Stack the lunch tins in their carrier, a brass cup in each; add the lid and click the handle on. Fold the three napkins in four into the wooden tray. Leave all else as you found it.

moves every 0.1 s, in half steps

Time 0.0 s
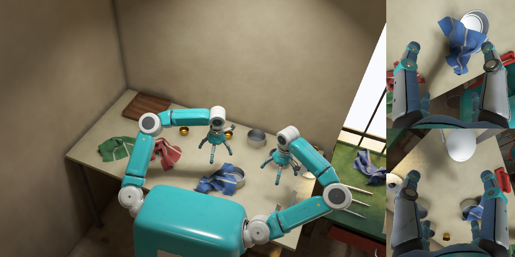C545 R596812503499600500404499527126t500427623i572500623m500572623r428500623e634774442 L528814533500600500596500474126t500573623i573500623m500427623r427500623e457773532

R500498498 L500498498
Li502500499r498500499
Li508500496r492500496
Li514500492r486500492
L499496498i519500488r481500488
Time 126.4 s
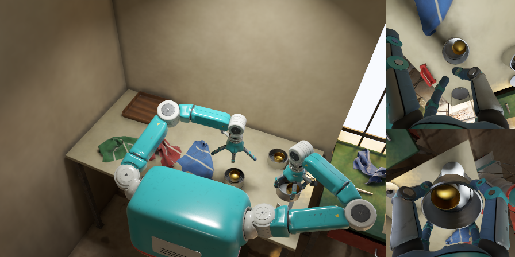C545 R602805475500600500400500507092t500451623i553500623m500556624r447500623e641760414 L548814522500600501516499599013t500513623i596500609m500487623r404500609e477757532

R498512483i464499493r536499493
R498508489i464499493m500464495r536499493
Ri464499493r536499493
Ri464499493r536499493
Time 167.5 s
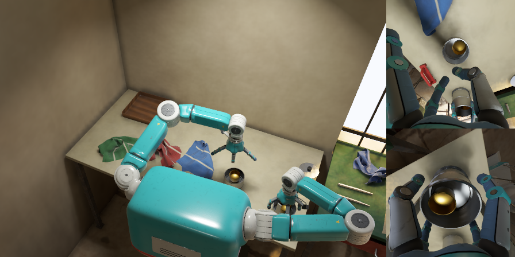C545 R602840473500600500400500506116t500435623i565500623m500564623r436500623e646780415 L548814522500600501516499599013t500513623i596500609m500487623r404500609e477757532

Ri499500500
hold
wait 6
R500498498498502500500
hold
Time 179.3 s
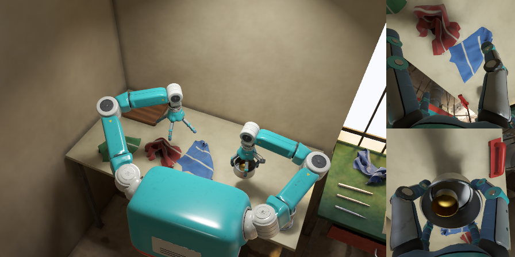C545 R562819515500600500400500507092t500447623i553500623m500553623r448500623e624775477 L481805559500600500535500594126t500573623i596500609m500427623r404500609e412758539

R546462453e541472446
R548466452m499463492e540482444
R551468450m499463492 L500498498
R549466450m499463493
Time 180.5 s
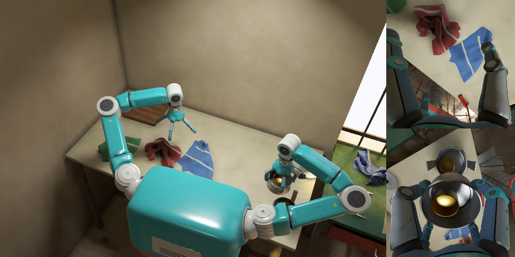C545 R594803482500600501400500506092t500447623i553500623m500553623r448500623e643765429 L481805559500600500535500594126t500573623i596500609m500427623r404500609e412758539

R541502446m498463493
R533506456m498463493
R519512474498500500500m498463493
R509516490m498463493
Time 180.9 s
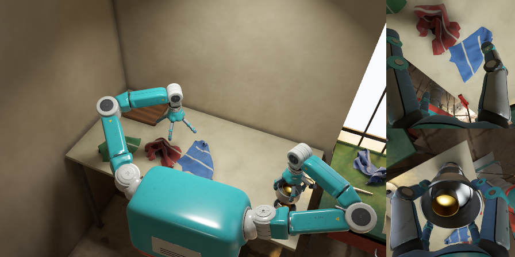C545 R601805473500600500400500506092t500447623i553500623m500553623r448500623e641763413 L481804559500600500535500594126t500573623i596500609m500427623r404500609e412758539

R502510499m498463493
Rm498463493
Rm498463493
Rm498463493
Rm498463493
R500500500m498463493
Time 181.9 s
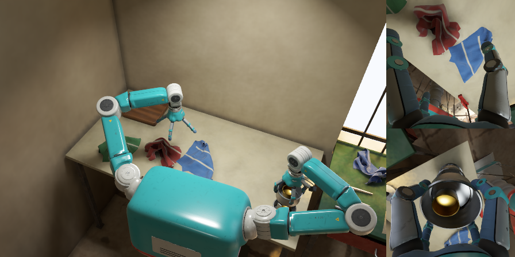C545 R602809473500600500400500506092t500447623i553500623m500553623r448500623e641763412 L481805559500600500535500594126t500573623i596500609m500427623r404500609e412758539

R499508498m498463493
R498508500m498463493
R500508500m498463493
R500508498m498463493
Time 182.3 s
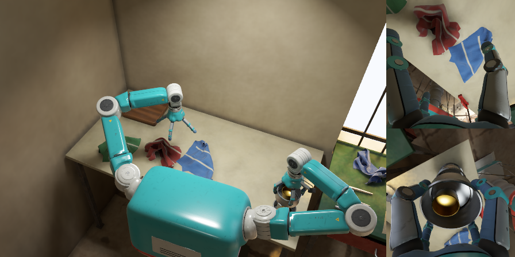C545 R602812473500600501400500507092t500447623i553500623m500553623r448500623e642764412 L481805559500600500535500594126t500573623i596500609m500427623r404500609e412758539

R499508498m498463493
R499508498m498463493
R500508500m498463493
R500508500m498463493
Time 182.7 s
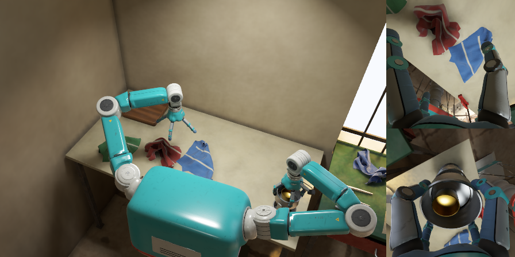C545 R602814473500600500400500507092t500447623i553500623m500553623r448500623e642764412 L481805559500600500535500594126t500573623i596500609m500427623r404500609e412758539

R499508498m498463493
R499508498m498463493
R500508498m497463493
R500508498m497463493
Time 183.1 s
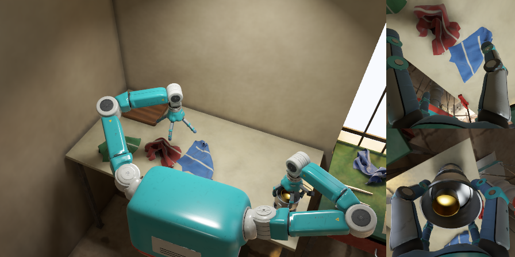C545 R602817473500600501400500507092t500447623i553500623m500553623r448500623e642764412 L481805559500600500535500594126t500573623i596500609m500427623r404500609e412758539

R499508498m497463493
R498508500m497463493
R500508500m497463493
R500508498m497463493
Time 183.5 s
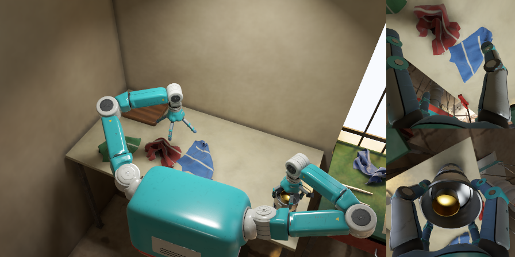C545 R602819473500600501400500507092t500447623i553500623m500553623r448500623e642765412 L481805559500600500535500594126t500573623i596500609m500427623r404500609e412758539

R500506498m497463493
R498506500m497463493
R498508500m497463493
R499510498m497463493
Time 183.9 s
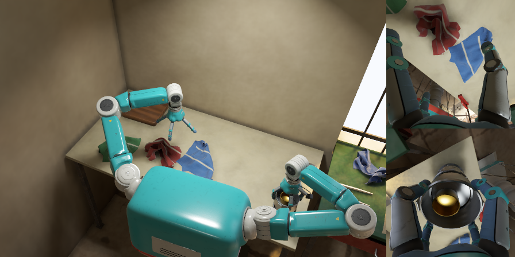C545 R602821473500600501400500507092t500447623i553500623m500553623r448500623e642766412 L481805559500600500535500594126t500573623i596500609m500427623r404500609e412758539

R500508498m497463493
R500508498m497463493
R500508500m497463493
R498506500m497463493
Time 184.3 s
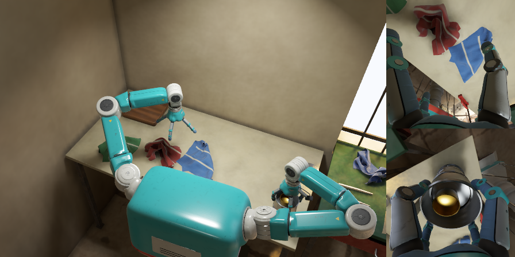C545 R602824473500600500400500507092t500447623i553500623m500553623r448500623e642766412 L481805559500600500535500594126t500573623i596500609m500427623r404500609e412758539

R499502498m497463493
R499500498m497463493
Rm497463493
Rm497463492
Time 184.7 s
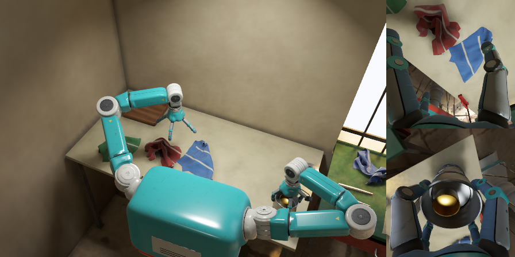C545 R602825473500600501400500507092t500447623i553500623m500553623r448500623e642766412 L481805559500600500535500594126t500573623i596500609m500427623r404500609e412758539

Rm497463492
Rm497463493
R500498500m497463493
Rm497463493
R500500498m497463493
R500502498m497463492
R500504498m497463492
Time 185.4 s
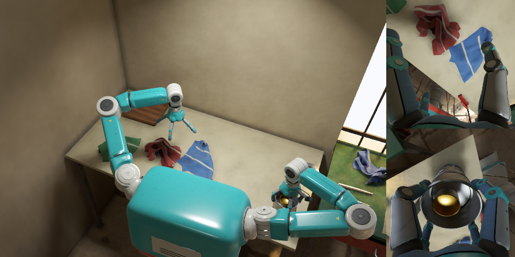C545 R602826473500600501400500507092t500447623i553500623m500553623r448500623e643767412 L481805559500600500535500594126t500573623i596500609m500427623r404500609e412758539

R499504498m496463493
R499504498m496463493
R500502500m496463493
R500502500m496463492
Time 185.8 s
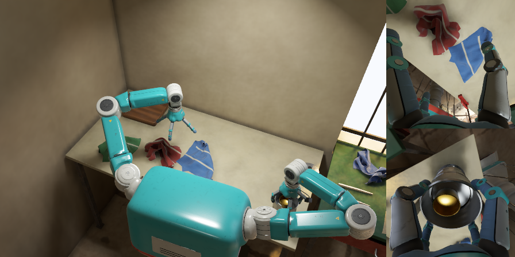C545 R602827473500600501400500507092t500447623i553500623m500553623r448500623e643767413 L481805559500600500535500594126t500573623i596500609m500427623r404500609e412758539

R499504498m496463492
R499504498498500500500m496463493
R500504498m496463493
R500504498m496463492
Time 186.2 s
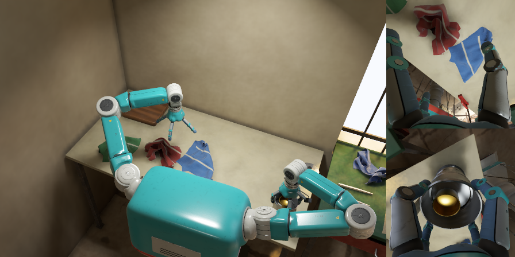C545 R602828473500600500400500507092t500447623i553500623m500553623r448500623e643768413 L481804559500600500535500594126t500573623i596500609m500427623r404500609e412758539

R500496498m496463492
Rm496463492
Rm496463492
Rm496463492
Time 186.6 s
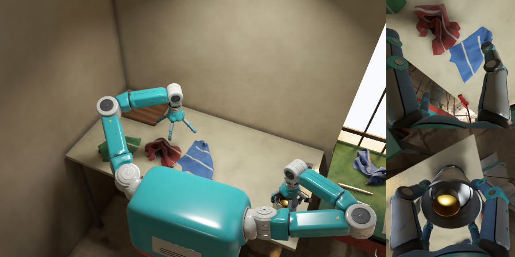C545 R602828473500600500400500507092t500447623i553500623m500553623r448500623e643768413 L481805559500600500535500594126t500573623i596500609m500427623r404500609e412758539

Rm496463492
Rm496463492
Rt500515499i477500498m497477498r523500498
Rt500503500i496500500m500496500r504500500
Rt500499500i501500500m500501500r499500500
Rt500498500i502500500m500502500r498500500
Rt500497500i503500500m500503500r497500500
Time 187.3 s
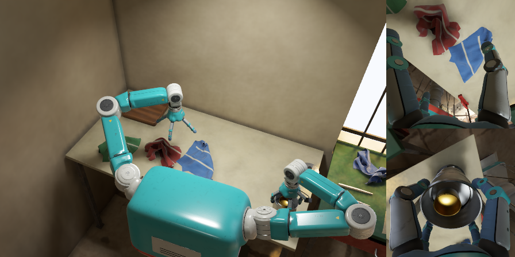C545 R602828473500600500400500507097t500445623i556500623m500555623r445500623e643768413 L481805559500600500535500594126t500573623i596500609m500427623r404500609e412758539

Rt500493500i506500500m500505500r494500500
Rt500490500i511500500m500510500r490500500
Ri507500500m500508500
Rt500496500
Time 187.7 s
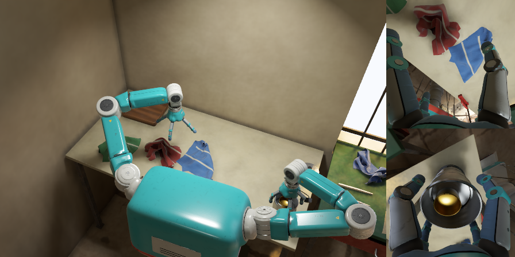C545 R602828473500600500400500507115t500435623i565500623m500564623r436500623e643768413 L481805559500600500535500594126t500573623i596500609m500427623r404500609e412758539

hold
hold
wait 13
R500490500
R500480498
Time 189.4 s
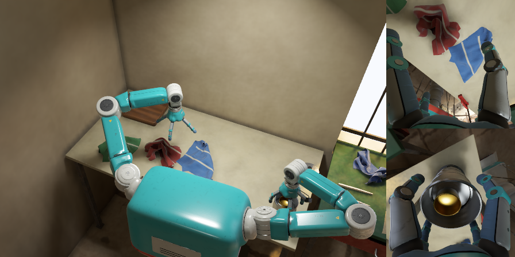C545 R602827473500600500400500507116t500435623i565500623m500565623r435500623e643767413 L481805559500600500535500594126t500573623i596500609m500427623r404500609e412758539

R499468498502500500500
R499460498
R498456500
R500456500
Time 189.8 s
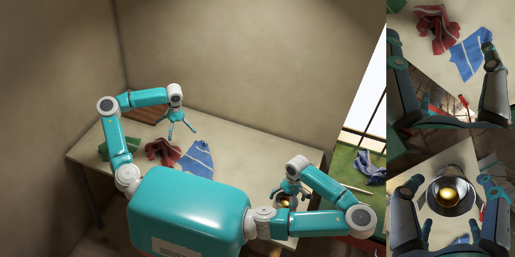C545 R602820473500600501400500507116t500435623i565500623m500565623r435500623e642765412 L481805559500600500535500594126t500573623i596500609m500427623r404500609e412758539

R500456498
R500458498
R499468498
R498480500
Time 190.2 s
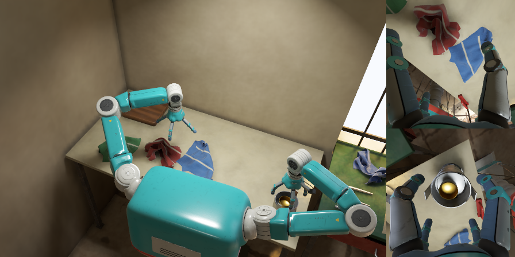C545 R602812473500600501400500507116t500435623i565500623m500565623r435500623e642764412 L481805559500600500535500594126t500573623i596500609m500427623r404500609e412758539

R500490500
R500494498
hold
hold
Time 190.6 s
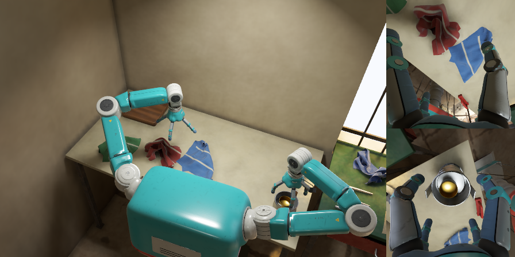C545 R602810473500600500400500507116t500435623i565500623m500565623r435500623e642764412 L481805559500600500535500594126t500573623i596500609m500427623r404500609e412758539

R509498512500502500500t500505500i496500500m500496500r504500500
R518498529t500513500i488500500m500488500r512500500
R529496544m500488500r512500500
R535496553t500508500i489500500m500488500r512500500
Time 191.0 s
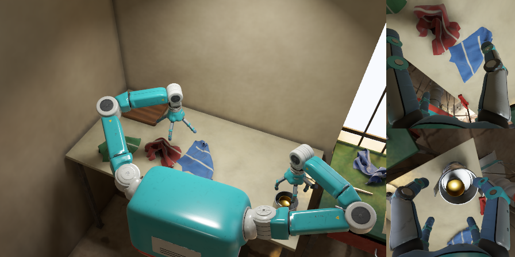C545 R606810478500600500400500507097t500445623i556500623m500556623r445500623e643765416 L481805559500600500535500594126t500573623i596500609m500427623r404500609e412758539

R540496559t500504500i489500500m500488500r512500500
R543498563t500503500i488500500m500488500r512500500
R546504566t500505500i488500500m500488500r512500500
R546510566t500507500i488500500m500488500r512500500
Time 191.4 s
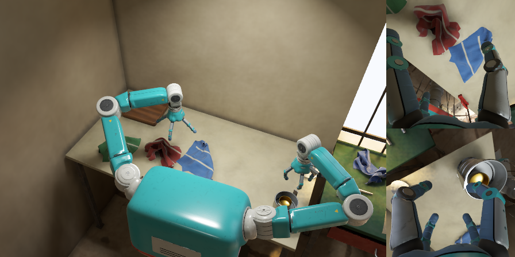C545 R615811492499600500400499507079t500450623i543500623m500542623r458500623e644770426 L481805559500600500535500594126t500573623i596500609m500427623r404500609e412758539

R543518563t500509500i489500500m500489500r510500500e499516547
R541526563t500509500i495500500m500495500r505500500
R539532561t500512500i495500500m500496500r504500500
R538538556t500503500i495500499m500495499r505500499
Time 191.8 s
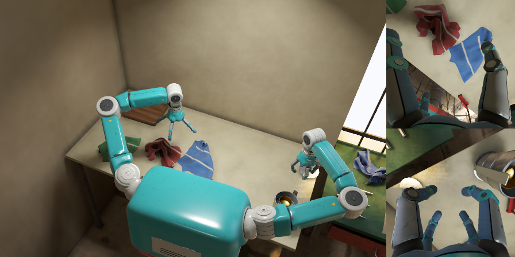C545 R625817506499600500400499507058t500462623i534500623m500534623r466500623e644774437 L481805559500600500535500594126t500573623i596500609m500427623r404500609e412758539

R538542556t500509498i483500495m500483495r517500495
R536542556t500502500i498500500m500499500r501500500
R536544556t500510498i490500497m500491497r509500497
R536542556t500501501i507500502m500508502r492500502
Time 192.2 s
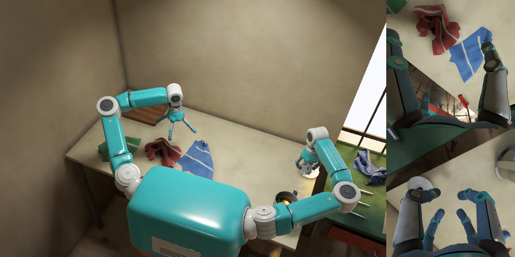C545 R633827519499600500400499507044t500468623i525500622m500526622r474500622e643781447 L481805559500600500535500594126t500573623i596500609m500427623r404500609e412758539

R536542556
R538542556r493500502
R538542556
R537542554
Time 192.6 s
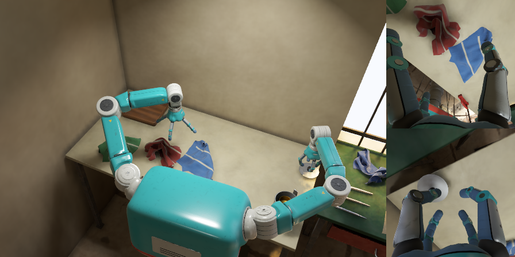C545 R642837532499600500400499508049t500469623i531500623m500531623r469500623e638787459 L481805559500600500535500594126t500573623i596500609m500427623r404500609e412758539

R532536549i501500500
R529530544
R521522532
R514514520
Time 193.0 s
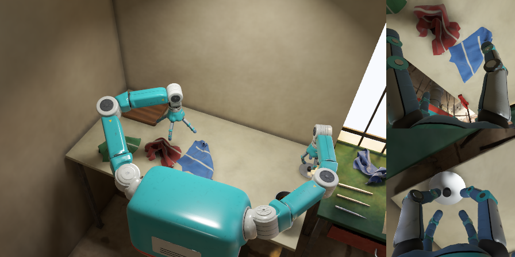C545 R648845541500600500400500507050t500469623i531500623m500532623r469500623e631791470 L481805559500600500535500594126t500573623i596500609m500427623r404500609e412758539

R508504510
R501498502500498500500
hold
hold
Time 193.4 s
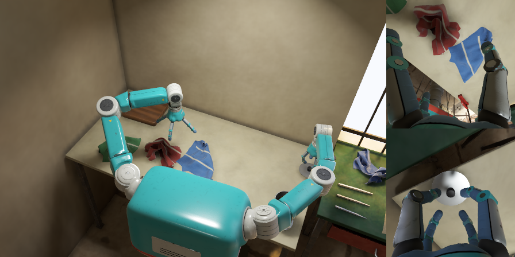C545 R649846542500600500400500507050t500469623i532500623m500532623r469500623e630791472 L481805559500600500535500594126t500573623i596500609m500427623r404500609e412758539

hold
hold
hold
R500496498
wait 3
R499502498t500506500i495500500m500496500r504500500
R498506500
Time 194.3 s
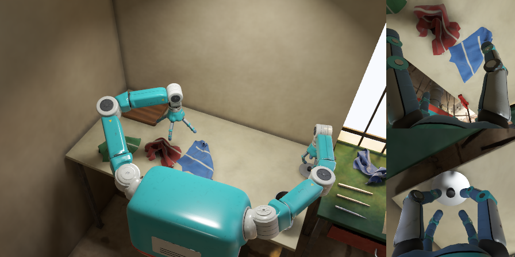C545 R649846542500600500400500507045t500471623i530500623m500530623r470500623e630791472 L481805559500600500535500594126t500573623i596500609m500427623r404500609e412758539

R498514500i495500500m500496500r505500500
R496520499t500503499i497500499
R496522499t500508497i489500497m500489497r511500497
R498522500t500499500i499500500m500498500r501500500
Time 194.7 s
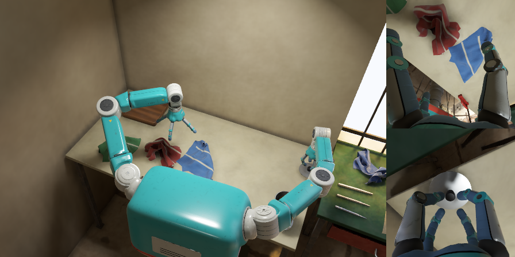C545 R649851543500600500400500507032t500478622i522500622m500524622r478500622e629793472 L481805559500600500535500594126t500573623i596500609m500427623r404500609e412758539

R500522500t500498501
R498520500
R499514498
R500508498
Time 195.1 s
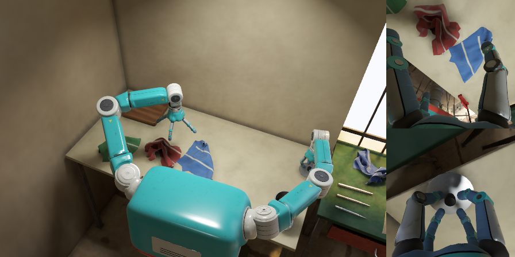C545 R648855543500600500400500507037t500475623i525500623m500525623r475500623e629796473 L481805559500600500535500594126t500573623i596500609m500427623r404500609e412758539

hold
R500498498
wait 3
R498500500
R498502500500500498500
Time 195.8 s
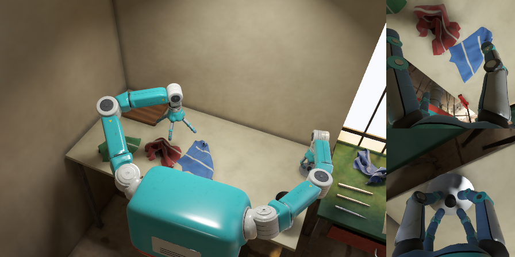C545 R648856543500600500400500507037t500475623i525500623m500525623r475500623e629796473 L481805559500600500535500594126t500573623i596500609m500427623r404500609e412758539

R500504498
R500504498
R500506498
R500504500
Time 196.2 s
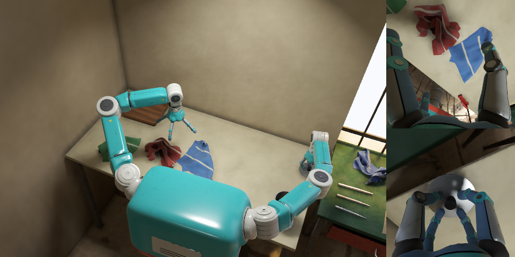C545 R649858543500600500400500507037t500475623i525500623m500525623r475500623e629797473 L481805559500600500535500594126t500573623i596500609m500427623r404500609e412758539

R500502500
R498500500
R499498498498500500500
hold
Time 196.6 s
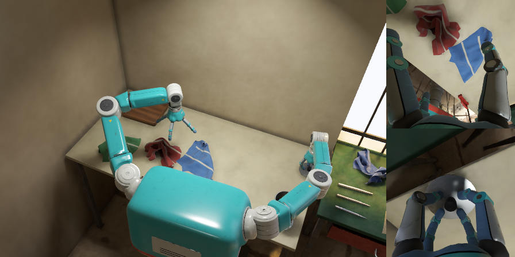C545 R649859543501600500400501507037t500475623i525500623m500525623r475500623e628797473 L481805559500600500535500594126t500573623i596500609m500427623r404500609e412758539

hold
hold
Rt500505500i496500500m500496500r504500500
hold
Rt500505500i496500500m500496500r504500500
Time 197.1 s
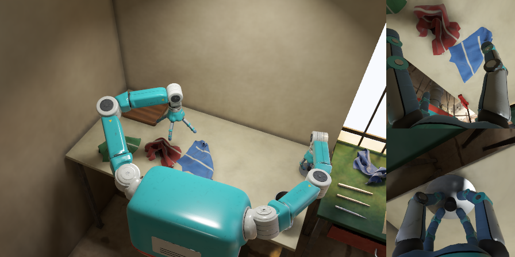C545 R649858543501600499400501507032t500478623i523500623m500523623r477500623e628797473 L481805559500600500535500594126t500573623i596500609m500427623r404500609e412758539

Rt500505500i496500500m500496500r504500500
Rt500505500i496500500m500496500r504500500
Rt500505500i496500500m500496500r504500500
Rt500505500i496500500m500496500r505500500
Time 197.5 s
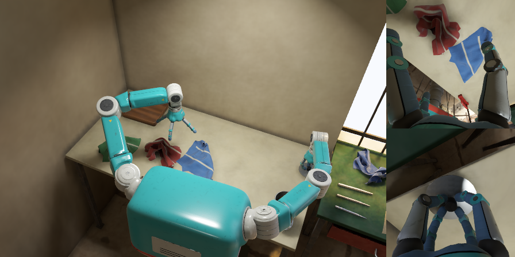C545 R649858543501600499400501507022t500484623i519500623m500519623r481500623e628797473 L481805559500600500535500594126t500573623i596500609m500427623r404500609e412758539

Rt500505500i495500500m500496500r505500500
Rt500501499i495500500m500500501r505500500
Rt500500499i500500499m500500499r505500500
Rt500510495i489500494m500487494r511500494
Rt500518490i477500486m500475486r522500486
